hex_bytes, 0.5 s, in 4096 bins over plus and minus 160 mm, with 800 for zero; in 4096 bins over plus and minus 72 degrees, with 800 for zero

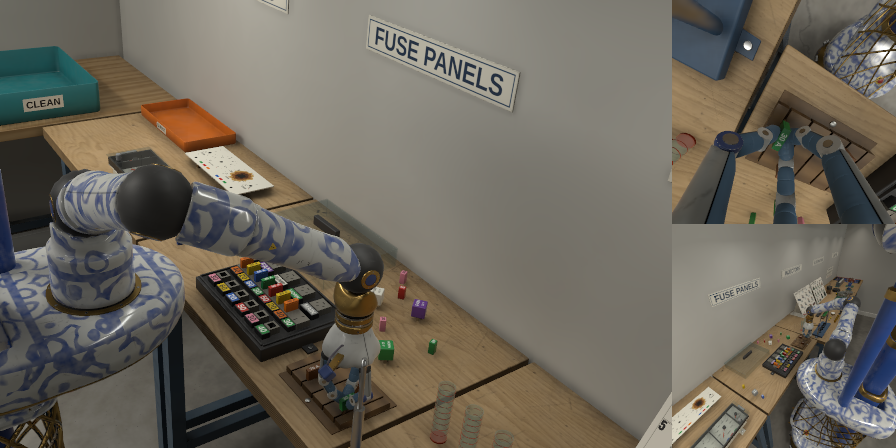R 73 829 935, 0 100 0, -56 0 83, 2, tips 0 -13 145, 5 5 145, -4 5 144. Base. Camera 874, 3 48 88, 100 -7 0

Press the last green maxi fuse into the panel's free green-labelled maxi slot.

71DBFD5828008008009F8800800800800800800800800800800800800
